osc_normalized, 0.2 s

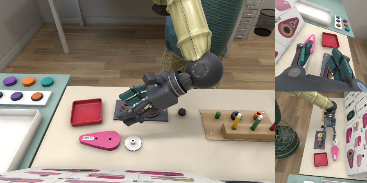R 807 -277 892, 11 -79 -60, -99 -13 0, 62. Camera 1164 -184 1311, -71 -12 -69, -17 99 -1

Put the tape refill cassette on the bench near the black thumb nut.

[-0.223, 0.161, -0.001, 0.000, 0.000, 0.000, -0.11]
